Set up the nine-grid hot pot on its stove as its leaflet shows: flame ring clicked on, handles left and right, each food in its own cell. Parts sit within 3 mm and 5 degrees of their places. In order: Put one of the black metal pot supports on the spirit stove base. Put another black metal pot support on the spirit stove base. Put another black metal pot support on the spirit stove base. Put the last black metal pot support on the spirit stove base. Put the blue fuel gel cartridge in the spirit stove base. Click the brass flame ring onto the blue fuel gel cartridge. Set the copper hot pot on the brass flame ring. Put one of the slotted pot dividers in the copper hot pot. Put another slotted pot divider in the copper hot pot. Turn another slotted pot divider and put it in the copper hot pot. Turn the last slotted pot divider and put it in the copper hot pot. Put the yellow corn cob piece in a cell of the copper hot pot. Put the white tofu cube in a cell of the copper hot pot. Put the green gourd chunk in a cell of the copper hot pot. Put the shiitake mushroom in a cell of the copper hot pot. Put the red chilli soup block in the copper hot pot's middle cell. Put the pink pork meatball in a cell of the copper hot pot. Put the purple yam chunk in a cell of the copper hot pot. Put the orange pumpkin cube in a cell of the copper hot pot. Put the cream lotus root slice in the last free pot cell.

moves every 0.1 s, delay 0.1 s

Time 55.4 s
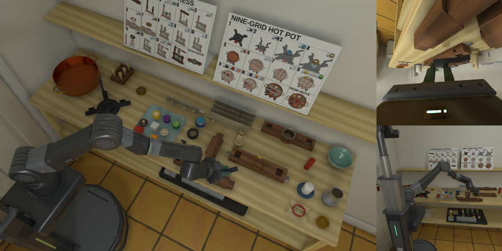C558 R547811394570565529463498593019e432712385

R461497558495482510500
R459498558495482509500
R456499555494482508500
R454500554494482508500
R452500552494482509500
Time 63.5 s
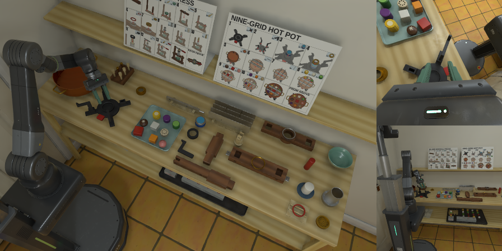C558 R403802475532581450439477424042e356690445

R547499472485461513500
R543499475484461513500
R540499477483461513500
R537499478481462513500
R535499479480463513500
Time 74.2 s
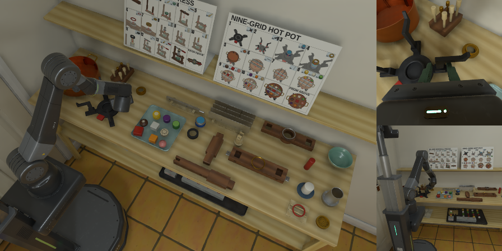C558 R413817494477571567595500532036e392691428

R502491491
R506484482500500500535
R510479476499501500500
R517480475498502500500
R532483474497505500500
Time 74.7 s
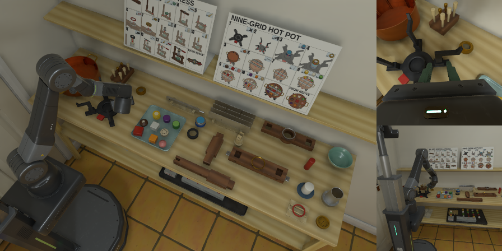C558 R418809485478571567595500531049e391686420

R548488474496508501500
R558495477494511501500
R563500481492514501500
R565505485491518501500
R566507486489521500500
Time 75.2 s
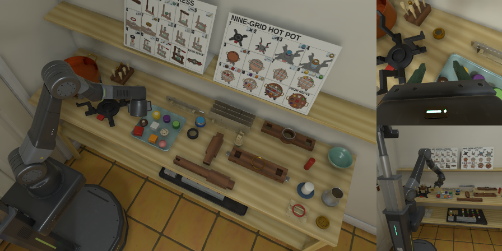C558 R449807474491579561600505508071e399688414

R566509486488523500500
R566508487488524501500
R566508487488523501500
R565508487489521500500
R565508487491519500500
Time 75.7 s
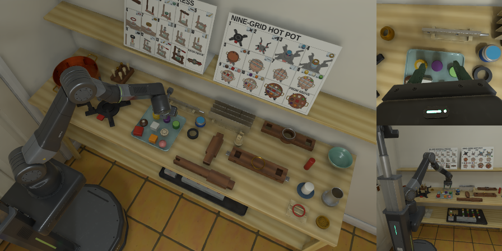C558 R485812467511590542594504467071e411699418

R564507487492515500500
R558507488494511499500
R550506490496508499500
R536504494498505499500
R524502496499503499500
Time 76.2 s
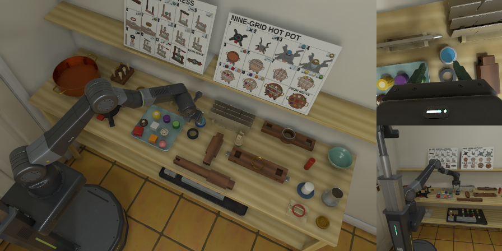C558 R514816461517594530586501449071e425717419

R512500498
hold
R499499500500500500500
hold
hold
hold
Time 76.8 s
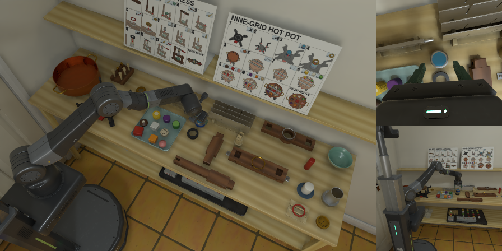C558 R518816461518594529586500448071e426720420

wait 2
R500507502
R502515505
R503519506
R503517505
R502514504
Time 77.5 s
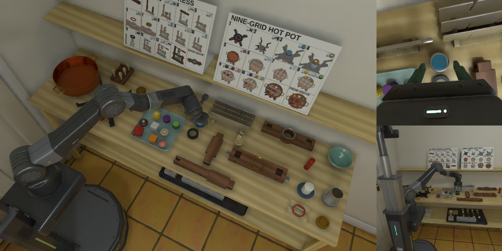C558 R519822463517594529586500448071e429726422

R501512504
R500507502
hold
hold
R499498500500500500460
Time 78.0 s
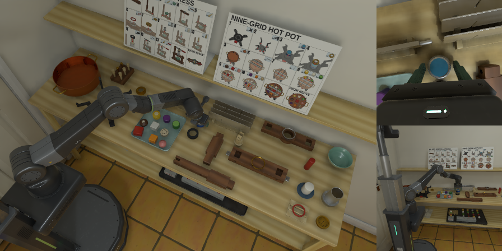C558 R520827464518594529586500448071e430729422

R499498500500500500460
R499499500500500500460
hold
R499499499500500500460
R499499499500500499490
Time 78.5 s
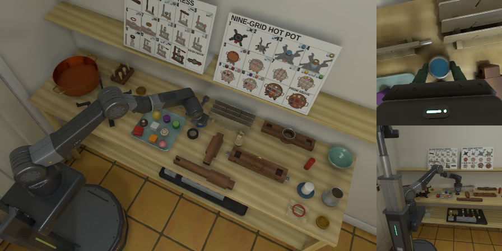C558 R520827464517594529586500448055e430730423

R499499499500500499490
R499499500500500500490
hold
hold
hold
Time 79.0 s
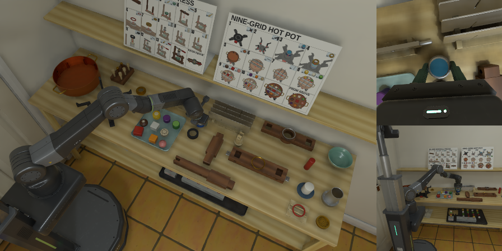C558 R520827464517594529586500448055e430730423

hold
R498488500
R496476501
R488466505500499500500
R477464510500497500500
R463467518500494500500
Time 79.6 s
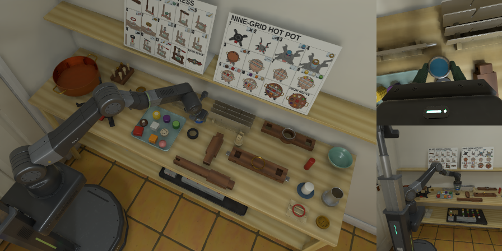C558 R515815466517594530586500450055e425720422

R451473524500493500500
R444482525500493500500
R441488523500492500500
R439493521500492501500
R437496518500493501500
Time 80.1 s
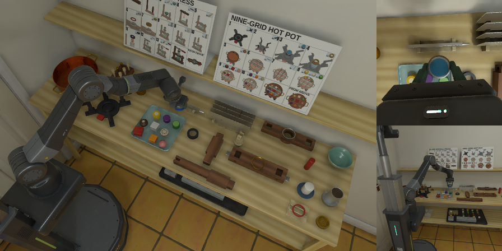C558 R486806479513594532593500462055e407701426

R436498514500494500500
R436499511500495500500
R436500507500496500500
R435501504500497500500
R435501501500497500500
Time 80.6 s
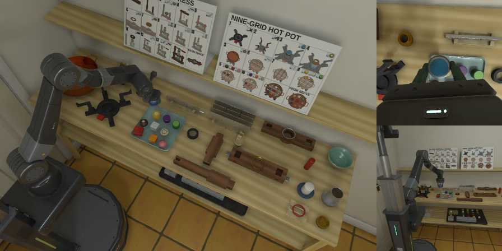C558 R452807484511594533595499470055e388688427

R435501498500497501500
R436502496500497501500
R436504495499497501500
R436505497499497501500
R437506501500496500500
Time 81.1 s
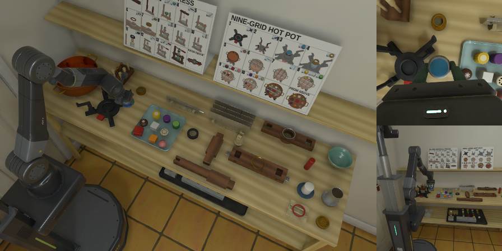C558 R417809483508594533597500475055e371679425

R442508508500495500500
R449511515500495500500
R463515514501496501500
R477518509501497501500
R490518504
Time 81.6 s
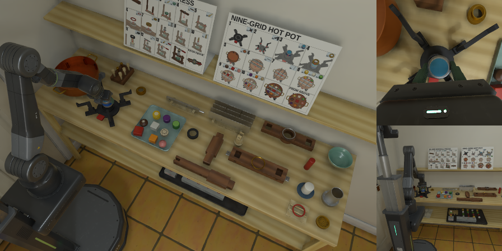C558 R394816488506594534598500483055e361681432

R497514501
R500508499
hold
hold
hold
hold
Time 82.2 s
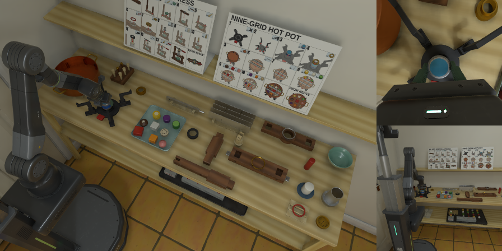C558 R393820489505594534599500483055e361683435

hold
R501499499
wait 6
R500500499
R500501500
R500504500
R499507499
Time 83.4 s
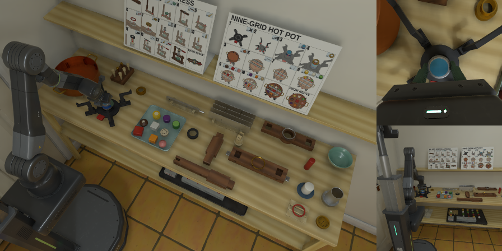C558 R393821489505594534599500483055e362684436

R499509498
R499508499
R500504499
hold
hold
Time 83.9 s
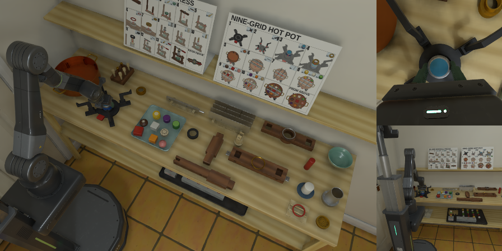C558 R393824489505594534599500483055e363686438

R500501499500500500513
R500500499
hold
hold
hold
hold
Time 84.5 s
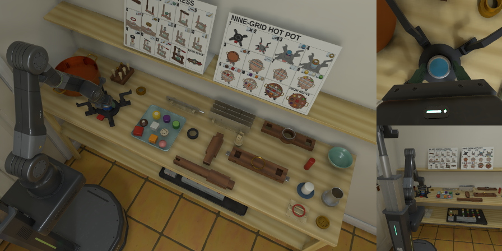C558 R393825489505594534599500483068e363686438

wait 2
R500489500
R500478500500500500488
R500469499
R503465501499502500500
R513462509498504501500
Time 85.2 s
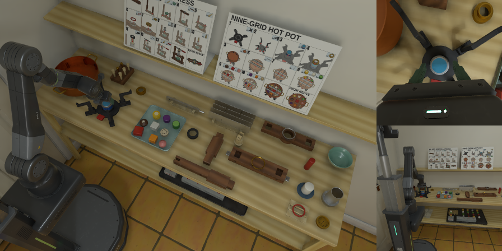C558 R394813489506594533598500482068e360679430

R524462516497506501500
R534473523497509501500
R538486526496510501500
R534495523496509501500
R528498518497508501500
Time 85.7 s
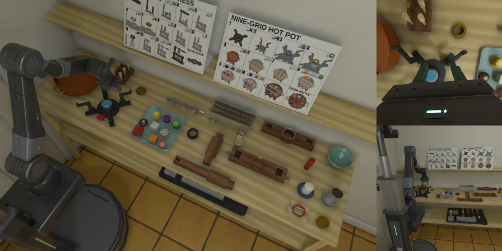C558 R410801501508596526595501467056e365681431

R522500514498507501500
R518503512498506501500
R515505510498505500500
R514506509498505500500
R513508509499504500500
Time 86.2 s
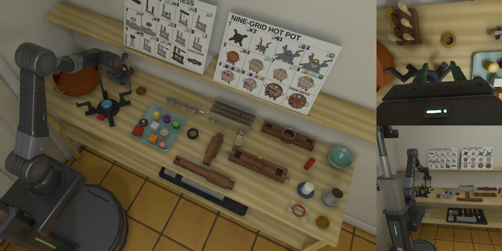C558 R420803508509597520590501457056e371688438

R514512510499504501500
R516517511498505501500
R518522512498505501500
R519528513498505500500
R520531513498505500500
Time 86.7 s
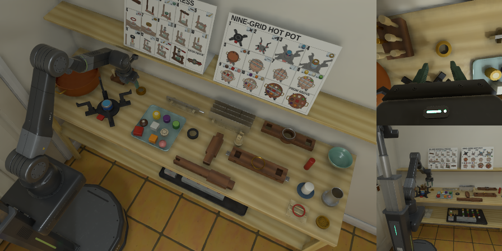C558 R430814514509598516586500449056e378699448

R516528511499503500500
R511520507500502500500
R505510503
hold
hold
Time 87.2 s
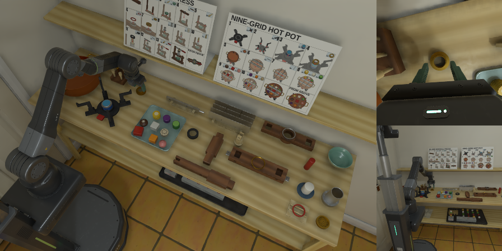C558 R435823518509599514584500446056e382708454

hold
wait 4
R501505500
R502511500
R502513501
R501510501
